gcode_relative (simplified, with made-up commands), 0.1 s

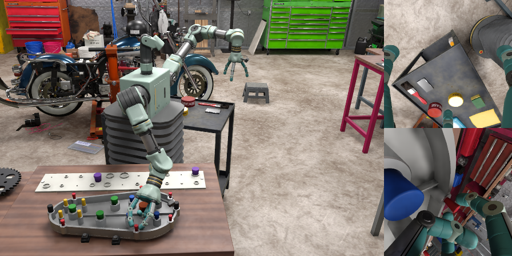R 342 -752 1056, -5 -79 -62, -6 -61 79, 32, tips 0 28 102, 19 11 148, -19 11 149. L 414 435 1300, 0 0 -100, 0 -100 0, 142, tips 0 82 147, 71 -41 147, -71 -41 147. Base. Camera 840 -1623 1909, -29 86 -42, 94 33 1

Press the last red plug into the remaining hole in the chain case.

T1 G91 G1 X0.2 Y0.2 Z2.7 A0.0 B0.0 C0.0 S33.2
T1 M100 (middle) -1.0 0.6 0.0
